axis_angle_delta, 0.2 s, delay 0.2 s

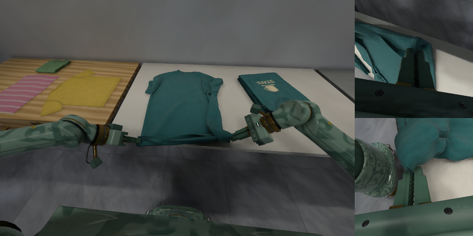R 427 -206 51, -1 62 -79, 100 1 -1, 4. L 378 190 54, 31 -59 -75, 31 80 -51, 3. Base. Camera 166 6 487, 62 5 -78, 8 -100 0

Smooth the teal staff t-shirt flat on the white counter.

right position: 0.0 -0.2 0.5; rotation: 0.99 -0.12 0.00 2.3; gripper: 0.1
left position: 0.1 0.1 0.7; rotation: -0.78 0.07 -0.62 0.1; gripper: 0.0
base: 0.0 0.0 0.0
